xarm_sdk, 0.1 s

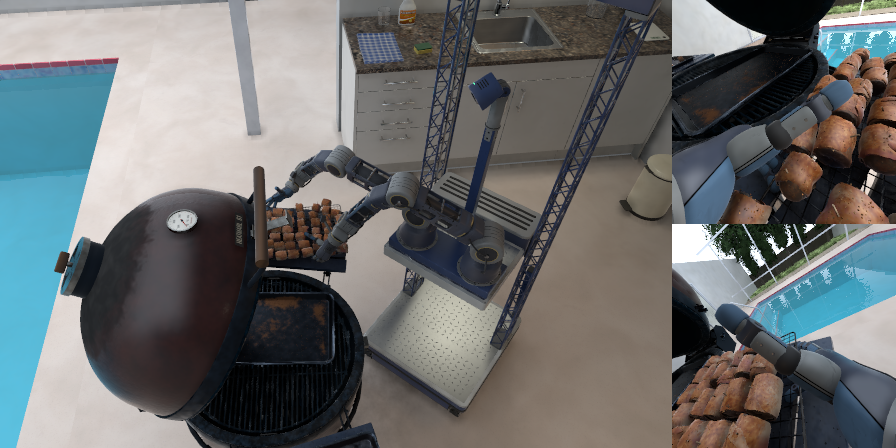R 392 -708 361, 78 57 -25, 49 -81 -31, 81, tips 101 10 46, 23 120 81, 4 92 105, -7 48 102. L 464 -437 337, -7 -57 -82, -95 -22 23, 20, tips 101 -10 46, 17 -53 105, 4 -33 98, -9 -30 88. Camera 1501 473 2016, -53 -42 -74, -62 79 0
right.set_servo_cartesian([391.6, -708.4, 361.1, -129.1, -66.2, -17.3])
right.set_gripper_position(850)
right.move_thumb(100.7, 10.0, 45.7)
right.move_index(22.6, 120.3, 80.9)
right.move_middle(3.7, 92.1, 104.9)
right.move_ring(-7.3, 47.7, 102.2)
left.set_servo_cartesian([463.6, -437.4, 337.0, 164.3, -31.4, -68.7])
left.set_gripper_position(214)
left.move_thumb(100.7, -9.9, 46.0)
left.move_index(16.6, -52.6, 105.4)
left.move_middle(4.4, -32.9, 97.6)
left.move_ring(-8.8, -30.1, 88.2)

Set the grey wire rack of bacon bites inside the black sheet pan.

right.set_servo_cartesian([392.0, -707.9, 357.6, -129.1, -66.1, -16.9])
right.move_thumb(100.8, 9.5, 45.3)
right.move_index(22.7, 120.2, 81.0)
right.move_middle(5.1, 90.6, 105.9)
right.move_ring(-7.3, 42.7, 100.2)
left.set_servo_cartesian([463.2, -436.5, 333.8, 164.3, -31.0, -68.6])
left.set_gripper_position(207)
left.move_thumb(101.3, -9.9, 46.0)
left.move_index(16.6, -51.7, 105.2)
left.move_middle(4.4, -34.9, 95.6)
left.move_ring(-6.9, -22.1, 77.2)
